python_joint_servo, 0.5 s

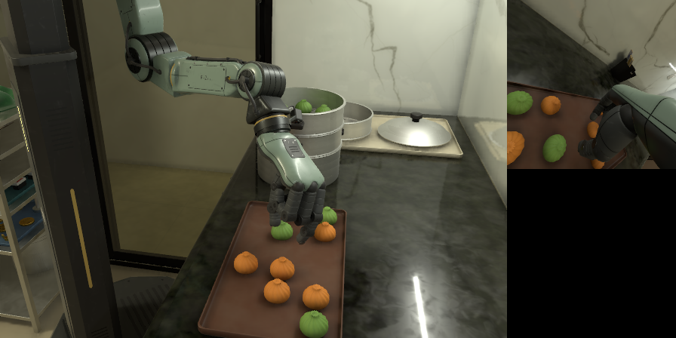R joints 76 9 88 -17 -62 5, 171 -558 878, -24 -3 -97, 13 -99 0, 30, tips 20 22 149, 20 90 150, 8 52 90, -13 48 79. Torso joints 779. Base. Camera -247 -1131 1336, 46 77 -44, 86 -52 0
arm.servo_j([1.322, 0.160, 1.543, -0.295, -1.085, 0.088])
arm.gripper.move(0.030)
arm.move_thumb(0.020, 0.022, 0.149)
arm.move_index(0.020, 0.090, 0.150)
arm.move_middle(0.008, 0.052, 0.090)
arm.move_ring(-0.013, 0.048, 0.079)
torso.move(0.779)
base.move(0.000, 0.000, 0.000)

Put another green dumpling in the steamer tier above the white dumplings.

arm.servo_j([1.324, 0.120, 1.626, -0.231, -1.102, -0.021])
arm.move_thumb(0.020, 0.021, 0.149)
arm.move_middle(0.008, 0.052, 0.089)
